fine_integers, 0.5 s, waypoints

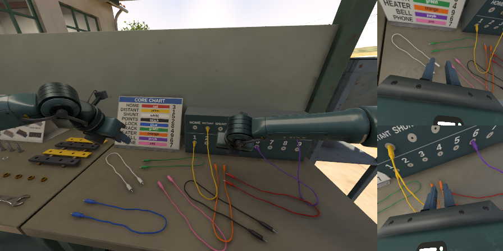R 571 -104 151, 64 -9 -77, -13 -99 1, 16. L 478 281 227, 60 -11 -79, -18 -98 1, 26. Base. Camera 120 11 466, 90 11 -43, 12 -99 0
57149,-10350,15130,28970,-1863,10543,1589,47790,28083,22735,29052,-2572,9835,2610,0,0,0

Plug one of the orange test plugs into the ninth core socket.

57222,-10028,5905,29007,-1686,10587,2607,47820,28068,22725,29054,-2575,9830,2610,1,2,-1
